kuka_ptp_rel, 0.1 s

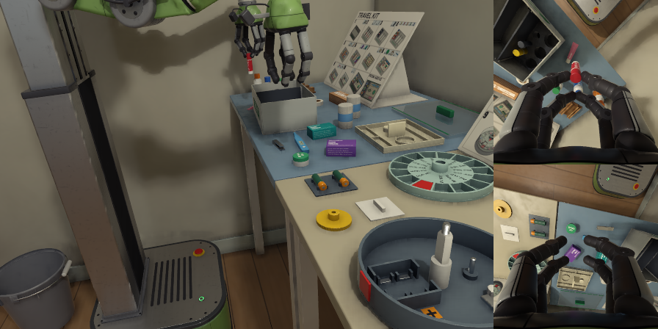R joints 22 -29 90 51 122 146 -3, 434 -339 997, 0 0 -100, -22 97 0, 24, tips 18 -20 147, 18 20 147, -18 20 147, -18 -19 146. L joints -2 -34 90 54 56 -143 10, 447 187 986, 0 1 -100, -67 74 1, 12, tips 19 14 146, 18 -14 146, -18 -5 146, -18 6 146. Torso joints 781. Base. Camera 246 -1069 1147, 10 91 -41, 98 -16 -11

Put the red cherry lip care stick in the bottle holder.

R: GRIP(24.6)
L: PTP_REL {A1 -3.09, A2 2.07, A3 -0.13, A4 -2.54, A5 -1.08, A6 1.38, A7 3.99}
L: GRIP(0.0)
